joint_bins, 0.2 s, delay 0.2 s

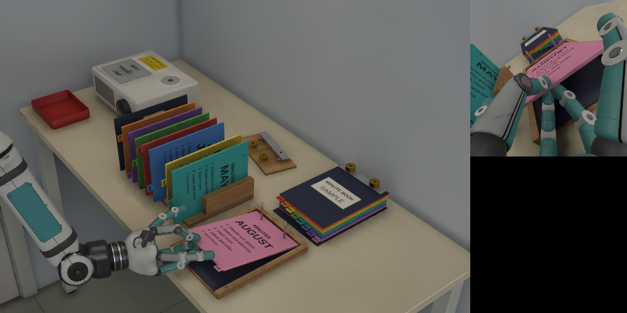R joints 54 84 69 140 63 12, 632 -549 805, 94 -33 -9, -11 -5 -99, 1, tips 0 -8 146, 89 -29 145, 5 7 146, -5 6 146, -89 -29 145. Torso joints 708. Base. Camera 1 -1399 1756, 54 62 -57, 76 -65 1

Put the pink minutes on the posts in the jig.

127 121 133 123 109 128 28 128 128 128 128 128 128 128 128 128 128 128 128 128 128 128 128 128 128 128
